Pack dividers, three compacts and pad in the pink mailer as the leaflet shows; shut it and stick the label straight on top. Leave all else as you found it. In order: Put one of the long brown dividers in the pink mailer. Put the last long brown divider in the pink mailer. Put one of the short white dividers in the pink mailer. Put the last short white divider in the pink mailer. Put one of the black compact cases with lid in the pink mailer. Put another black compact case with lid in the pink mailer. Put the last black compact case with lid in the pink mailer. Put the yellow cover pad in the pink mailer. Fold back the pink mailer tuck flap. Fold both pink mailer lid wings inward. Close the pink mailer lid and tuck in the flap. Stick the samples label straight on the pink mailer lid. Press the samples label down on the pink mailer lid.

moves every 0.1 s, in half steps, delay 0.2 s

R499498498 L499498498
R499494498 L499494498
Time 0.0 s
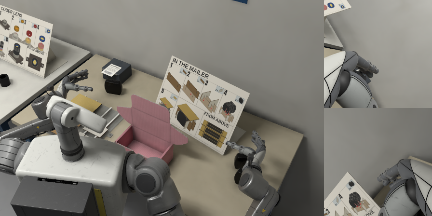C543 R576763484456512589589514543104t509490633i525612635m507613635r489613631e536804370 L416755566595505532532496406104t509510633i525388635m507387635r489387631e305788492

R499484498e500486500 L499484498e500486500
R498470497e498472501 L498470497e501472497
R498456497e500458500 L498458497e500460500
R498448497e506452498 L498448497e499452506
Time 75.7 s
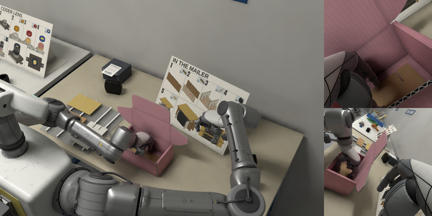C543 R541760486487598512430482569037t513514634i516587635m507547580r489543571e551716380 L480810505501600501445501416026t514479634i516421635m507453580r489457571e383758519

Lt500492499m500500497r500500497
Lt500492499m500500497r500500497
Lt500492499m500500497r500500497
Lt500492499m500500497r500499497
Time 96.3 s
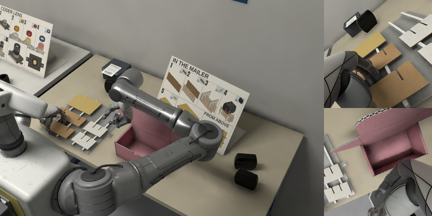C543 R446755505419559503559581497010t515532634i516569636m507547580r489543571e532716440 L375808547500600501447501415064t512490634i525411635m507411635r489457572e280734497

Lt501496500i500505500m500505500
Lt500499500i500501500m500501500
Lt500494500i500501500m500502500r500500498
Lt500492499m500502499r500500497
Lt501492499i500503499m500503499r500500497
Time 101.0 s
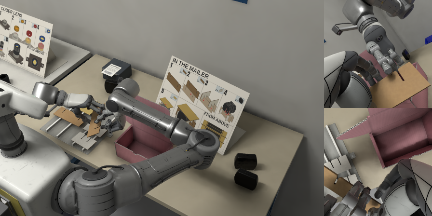C543 R438762505414550505551586502010t515532634i516569636m507547580r489543571e530726439 L431764515550586498414550504056t512488634i526415636m507415635r489456563e297725517

Ri501494500
Rt501504500i501494500
Rt501504500i500495500
Rt501504500i500495500
Rt500504500i500494500
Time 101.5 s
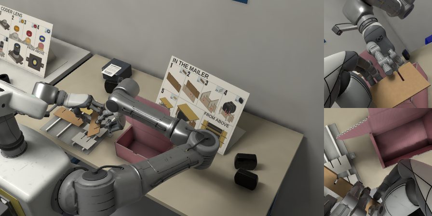C543 R438762505414550505551586502002t516537634i518563636m507547580r489543571e530726439 L431764515550586498414551504056t512488634i526415636m507415635r489456563e297725517

Rt501504500i501494499
Rt501504500i501496499
Rt500502499i501496499
Rt500506498i501492498m500500499r500500499
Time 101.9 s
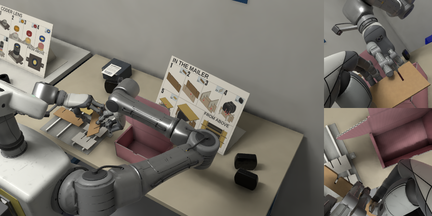C543 R438762505414550505551586502000t517541634i518558636m507547580r489543571e530726439 L431764515550586498414551504056t512488634i526415636m507415635r489456563e297725517

Rt501509496i502487495m500500496r500500497
Rt501511496i502487495
Rt501511496i502489496m500500497r500500497 Lt501494500m500502499r500499500
Rt501511496m500500497r500500497 Lt500498500i500501500m500501500
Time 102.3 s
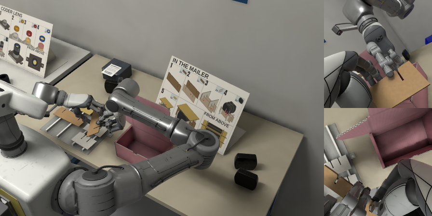C543 R438762505414550505551586502000t517541634i518556636m507547578r489543570e530726439 L431764515550586498414551504056t512488634i526415636m507415635r489456563e297725517

Rt501511496m500500497r500500497 Lt500501500i500499500m500499500r500501500
Rt501511497m500500497r500500497 Lr500501500
Rt501510497m500500497r500501497 Lt500501500i500499500m500499500
Lt500501500i500499500m500499500
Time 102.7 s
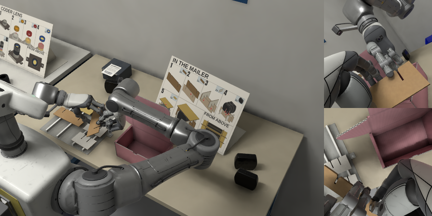C543 R438762505414550505551586502000t517542634i518556636m507547574r489543566e530726439 L431764515550586498414551504058t512489634i526415636m507414635r489455563e297725517

Rt501511496m500500497r500501498 Lt499503500i500497500m500497500
Lt499506500i500491500m500492500r500500503
Rt501511497m500501498r500501498 Lt499504500r500501505
Lt500501500r500501506
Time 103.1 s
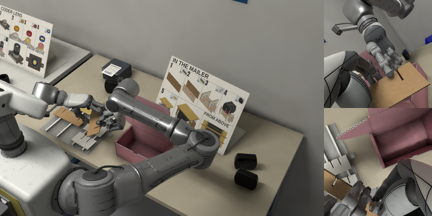C543 R438762505414550505551586502000t517542634i518556636m507547571r489545562e530726439 L431764515550586498414551504061t512490634i526413636m507413635r489456563e297725517

Lt500499500r500500504
Lr500500503
L498494497
L489478498
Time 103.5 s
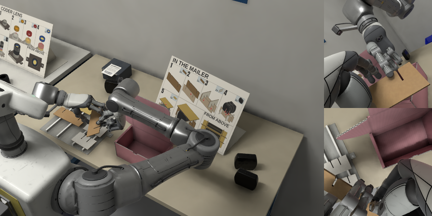C543 R438762505414550505551586502000t517542634i518556636m507548569r489546561e530726439 L431764515550586498414551504072t511494634i526405636m507406635r489457569e297725517

L474460500501498502500
L458464515499490506500
R502498496499498498500 L445482533498478511500
R512500497502492492500 L442518554495466518500e466476472
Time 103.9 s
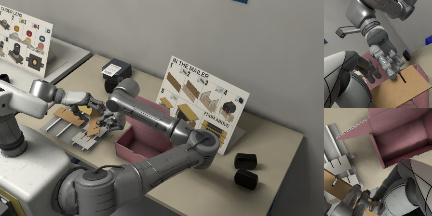C543 R438762505414550505551586502000t517542634i518556636m507548569r489546560e530726439 L428760515550586498414550504072t511493634i526405636m507406635r489457571e294720517

R526504495504484483500 L442548568495456522500e478506476
R543508494506474472500 L444564576493452523500e486522483
R555508493508466464500 L444568576493452523500e492526488
R559508493509464459500 L444566576493452523500
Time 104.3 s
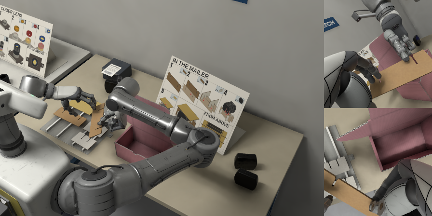C543 R440762504417555501555583506000t517542634i518556636m507548569r489546560e530723440 L416762526540592505410540482072t511493634i526405636m507406635r489457571e287714511

R560510490511462457500 L444568576492452524500
R559510488512462459500 L443566577488452522500
R561510487515462460500 L444566579487452520500
R560510486517462460500 L445566578487452520500
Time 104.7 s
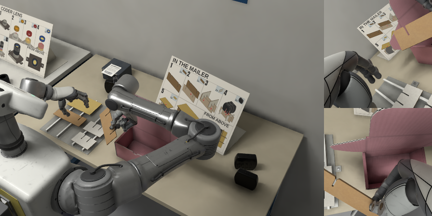C543 R453765503437576486572564527000t517542634i518556636m507548569r489546560e531715441 L403777543522597510417523450072t511493634i526405636m507406635r489457571e286718509

R561512485521462463500 L448564574487456520500
R560514486525462465500 L457552559489462516500
R559514484526462467500 L469536544493472512500
R557514482526462467500e529500453 L483520522497484507500
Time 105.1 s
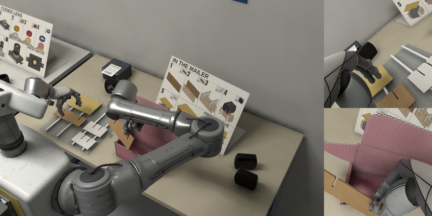C543 R467769501465592483575539554000t517542634i518556636m507548569r489546560e534710438 L391791559506600503436506424072t511493634i526405636m507406635r489457571e289724511

R555514482526464469500e530504447 L494506506
R547512484522470474500e525504453
R535510487517478482500
R519504493511488491500
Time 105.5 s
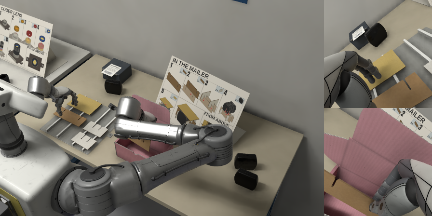C543 R480772499491599495562510578000t517542634i518556636m507548569r489546560e540710428 L386796566501600500446500416072t511493634i526405636m507406635r489457571e291726512

hold
hold
hold
R498524494503504498500
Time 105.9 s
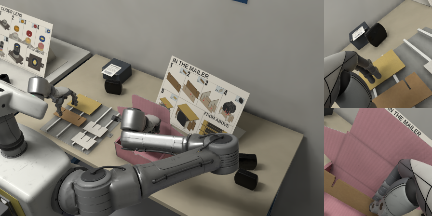C543 R485773497500600502554498584000t517542634i518556636m507548569r489546560e543711422 L386796565500600500446500416072t511493634i526405636m507406635r489457571e291727512

R497552492507508496500
R496568490507508496500 L501498497
R497568492505506497500e488552503
R498564494503504498500e488544503
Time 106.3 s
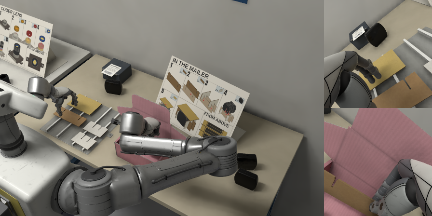C543 R485778497502600504556496582000t517542634i518556636m507548569r489546560e542716423 L386796565500600500446500416072t511493634i526405636m507406635r489457571e291727512

R500560496e490540499
R500550496e492532498
R502540496
R501528497
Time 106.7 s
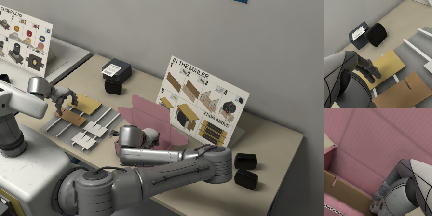C543 R485792496504600506559493581000t517542634i518556636m507548569r489546560e540726423 L386796566500600500446500416072t511493634i526405636m507406635r489457571e291727512

R501518497
hold
hold
Rt502508497i501491497m500501499r500501500
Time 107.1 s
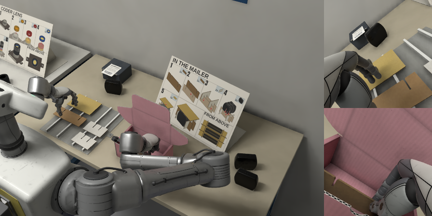C543 R485799497504600507559493581000t517542634i518556636m507548569r489546560e539730423 L386796566500600500446500416072t511493634i526405636m507406635r489457571e291727512

Rt500503499i500497499m500500499
Rt500499500i501500500m500499500r500499500
Ri500501500m500499501r500499500
Rt500499500
R501500497t500499500i500501500
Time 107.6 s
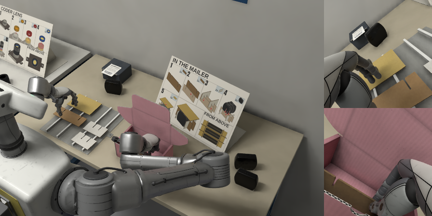C543 R485799497504600507559492581000t517541634i518557636m507548568r489546560e539730422 L386796566500600500446500416072t511493634i526405636m507406635r489457571e291727512

Rt500497500i500503500
hold
Ri500503500m500500502r500500502
Rt500501500i499502500r500499506
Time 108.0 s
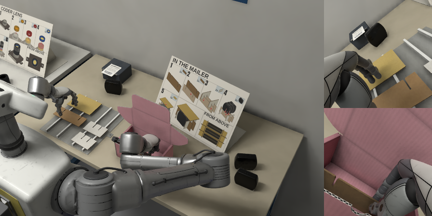C543 R485799496504600506559493581000t517539634i518559636m507548569r489545560e539731422 L386796566500600500446500416072t511493634i526405636m507406635r489457571e291727512

Rm500499507
Rm500500505r500499506
Rm500500504r500499505
Rm500500502
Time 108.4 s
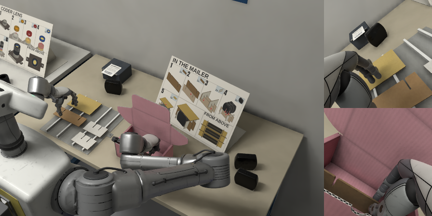C543 R485799496504600506559493581000t517539634i517562636m507547572r489544566e539731422 L386796566500600500446500416072t511493634i526405636m507406635r489457571e291727512

Rm500500502r500500502
Rm500500502r500500501
R501496497m500500502
R501492497m500500502
R501490497m500500502
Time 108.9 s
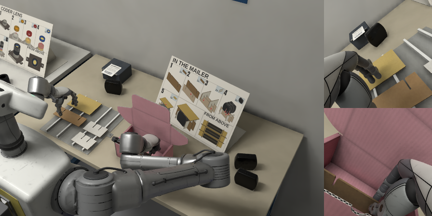C543 R485799496504600506559493581000t517539634i517562636m507547578r489543571e539730422 L386796566500600500446500416072t511493634i526405636m507406635r489457571e291727512

R501490497
R501488497
R501484497
R499480498
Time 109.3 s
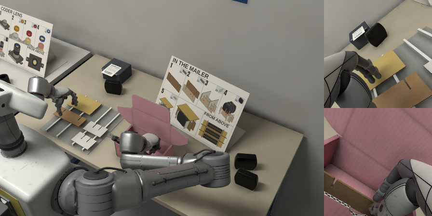C543 R485798496504600506559493581000t517539634i517562636m507547580r489543571e539730422 L386796566500600500446500416072t511493634i526405636m507406635r489457571e291727512

R501480497
R501486497
hold
hold
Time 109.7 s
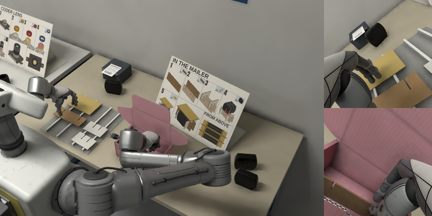C543 R485794496504600506559493581000t517539634i517562636m507547580r489543571e539728423 L386796566500600500446500416072t511493634i526405636m507406635r489457571e291727512

hold
R501478497t500497500i500503499
R498454497498502501500t499496500e505468508
R488436496494508506500e501456521
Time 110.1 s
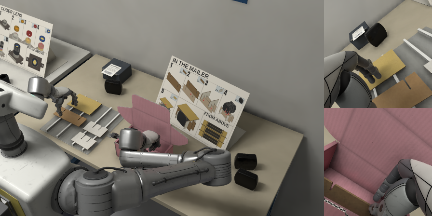C543 R485794496504600506559493581000t517539634i517562636m507547580r489543571e540728423 L386796566500600500446500416072t511493634i526405636m507406635r489457571e291727512

R476432499488516515500e493454533
R459438507480530525500
R448446515471540533500
R443450518467546538500
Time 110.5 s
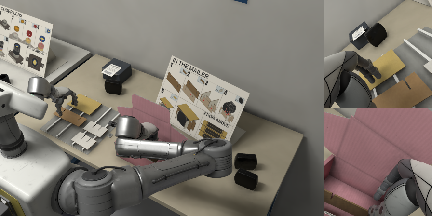C543 R481781496497600501566501576005t516535634i517565635m507547580r489543571e540720426 L386796565500600500446500416072t511493634i526405636m507406635r489457571e291727512

R441452516469546541500
R442452513473546543500
R444452512476546544500
R444454512480546546500
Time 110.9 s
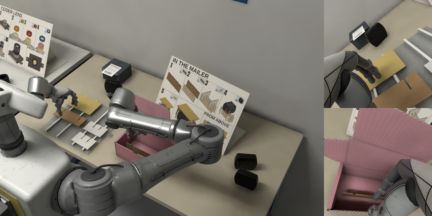C543 R468771500467593486581535547005t516535634i517565635m507547580r489543571e534717437 L386796566500600500446500416072t511493634i526405636m507406635r489457571e291727512

R444456512484546549500
R447458510487544546500
R452462507489540543500
R461470506494532535500
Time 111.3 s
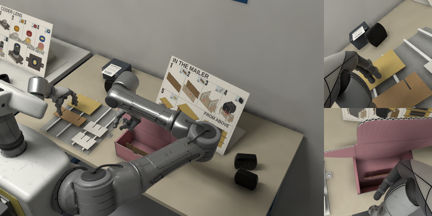C543 R455761503435575491574566515005t516535634i517565635m507547580r489543571e531718441 L386796566500600500446500416072t511493634i526405636m507406635r489457571e291727512

R472480504496522527500
R486490500497512514500
R496496498
hold
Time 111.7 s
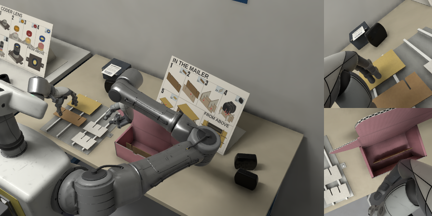C543 R447755505420559503559580497005t516535634i517565635m507547580r489543571e530723440 L386796565500600500446500416072t511493634i526405636m507406635r489457571e291727512

hold
L501516497
L501536497
L498544497
L498538497e508526497
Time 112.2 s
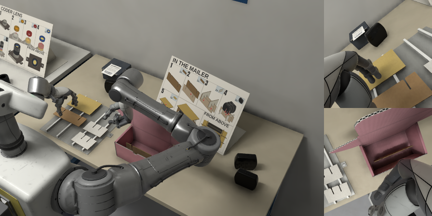C543 R446755505419559503559581496005t516535634i517565635m507547580r489543571e530723440 L386797566500600500446500416072t511493634i526405636m507406635r489457571e291728512

L501532497e506520498
L502524496
L501514497
hold
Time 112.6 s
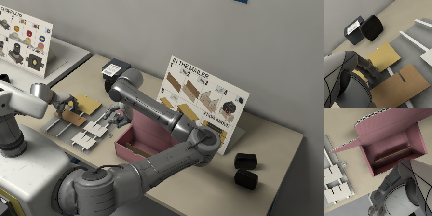C543 R446755505419559503559581496005t516535634i517565635m507547580r489543571e530723440 L386806566500600500446500416072t511493634i526405636m507406635r489457571e292733511

L501498497
hold
Lt500497500m500502500
Lt501494500i500503499m500505500
hold
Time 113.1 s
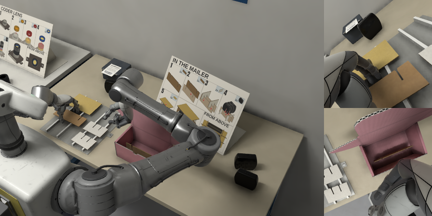C543 R447755505419559503559581496005t516535634i517565635m507547580r489543571e530723440 L386808565500600500446500416072t511493634i526405636m507406635r489457571e293734510

Lt501495500i500504500m500505500
Lt501496500i500506500m500505500
Lt501496500m500505500
Lt500501500i500505500m499500500
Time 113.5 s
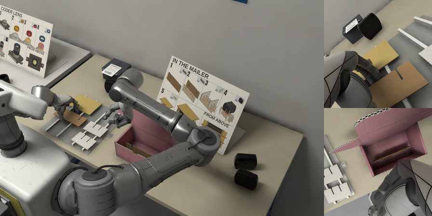C543 R447755505419559503559581496005t516535634i517565635m507547580r489543571e530723440 L386808565500600500446500416060t512487634i526409635m507412635r489457571e293735510

Lt500500501i499500500m500501500
Lt500495500i499501500m500502499r500500499
Lt501491499i500502500m500504499r500500497
Lt501492499i500503500
Lt500494500i500504500r500500497
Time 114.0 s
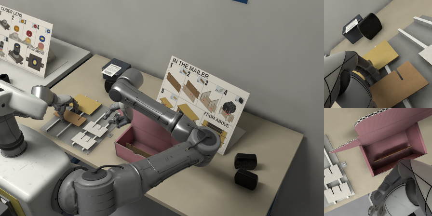C543 R447755505419559503559581497005t516535634i517565635m507547580r489543571e530723440 L386808565500600500446500416057t512487634i525413635m507413635r489457570e293734510

Lt500494500r500500497
Lt500494500r500500497
hold
L501494497r500499498
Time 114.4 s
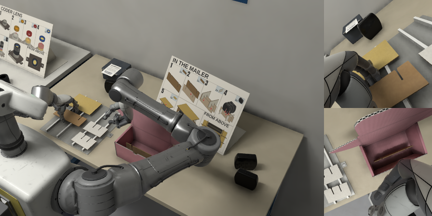C543 R447755505419559503559581496005t516535634i517565635m507547580r489543571e530723440 L386808566500600500446500416057t513486634i526413635m507413635r489457566e293734510

L501474497
L502452496
L514434481503508498500r500499499
L528426463507520493500
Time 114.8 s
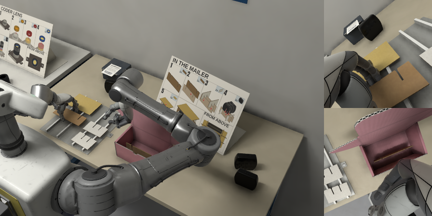C543 R446755505419559503559581496005t516535634i517565635m507547580r489543571e530723440 L386805566500600500446501416057t513486634i526414635m507413635r489456564e292733511

L547430439511534488500
L560440423514544484500
L569446415514548481500
L570446413513548480500
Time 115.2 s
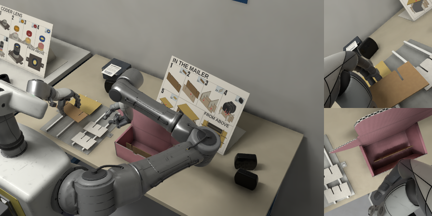C543 R447755505419559503559581497005t516535634i517565635m507547580r489543571e530723440 L394791557507600506433509427057t513486634i526414635m507413635r489455563e290726511

L570446413512548478500e502496503
L569446415511550476500
L568446416509550477500
L569448415507550477500
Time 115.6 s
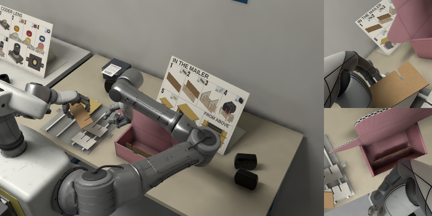C543 R447755505419559503559581496005t516535634i517565635m507547580r489543571e530723440 L409780540524597511415526455057t513486634i526414635m507413635r489455563e289726510

L569448418505548475500
L566450422503546475500
L554458437501538480500
L541468453502530485500
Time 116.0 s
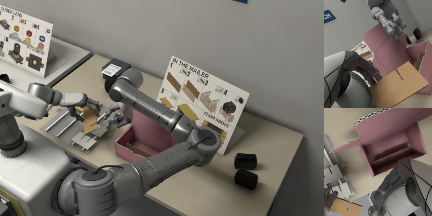C543 R447755505419559503559581496005t516535634i517565635m507547580r489543571e530723440 L423769523542591505410542488057t513486634i526414635m507413635r489455563e292725513

L522482472
L509492487500506496500
hold
hold
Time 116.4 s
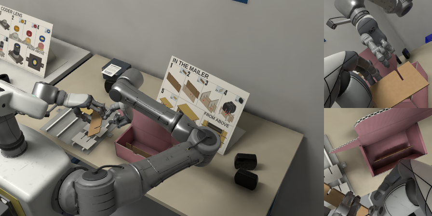C543 R447755505419559503559581496005t516535634i517565635m507547580r489543571e530723440 L431764515550587499413550503057t513486634i526414635m507413635r489455563e297724518

hold
hold
L501500497
L501500497
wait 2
